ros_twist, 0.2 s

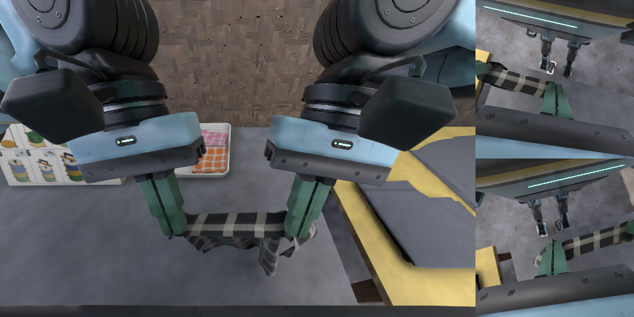R 275 -72 1110, -46 18 -87, 8 98 16, 2. L 277 78 1112, -46 -18 -87, -8 98 -16, 2. Base. Head 0 46. Camera 198 0 1304, 70 0 -72, 0 -100 0

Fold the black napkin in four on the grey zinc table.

right_twist: {linear: {x: 0.004, y: 0.000, z: -0.021}, angular: {x: 0.00, y: 0.00, z: 0.00}}
right_gripper: {position: 0.000}
left_twist: {linear: {x: 0.005, y: -0.001, z: -0.026}, angular: {x: 0.00, y: 0.00, z: 0.00}}
left_gripper: {position: 0.000}
cmd_vel: {linear: {x: 0.000, y: 0.000}, angular: {z: 0.00}}
head: {pan: 0.00, tilt: 0.00}
